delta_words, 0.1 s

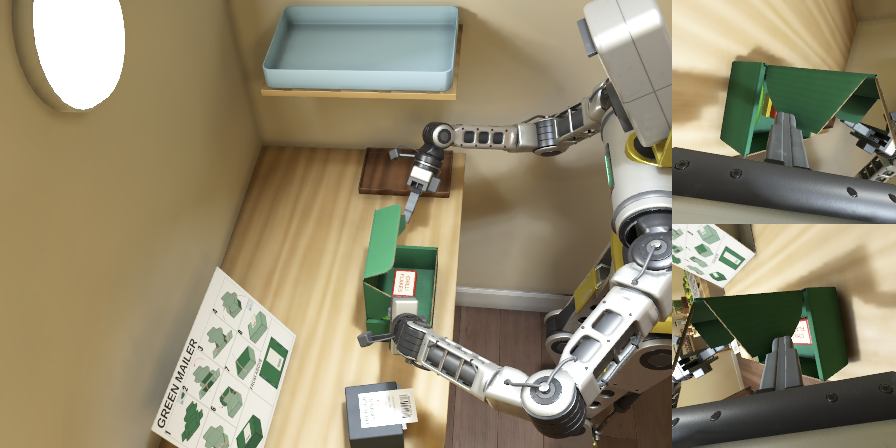R 34 1263 1135, -43 63 -64, 10 74 66, 0. L -10 1264 865, -18 64 75, 11 -74 66, 0. Base. Camera 1421, -8 74 66, 99 11 0

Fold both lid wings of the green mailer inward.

R left 14 up 5 away 32 tipaway 0 L left 24 up 5 near 25 B500500500
